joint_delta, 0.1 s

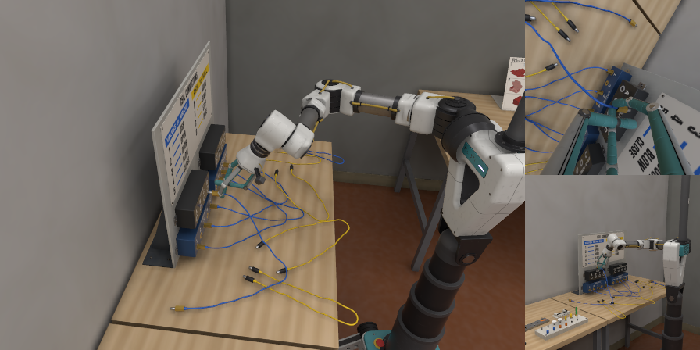R joints 83 40 -83 109 55 -90 82, 692 -162 245, 49 -11 -86, 84 -21 50, 24, tips 0 41 169, 7 2 199, -7 3 198. Torso joints 449. Base. Camera 663 789 1052, -7 -79 -61, -100 7 3

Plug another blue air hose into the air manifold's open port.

R489605512554513532437521t500500500i470496487m530499488 T501 B500500500
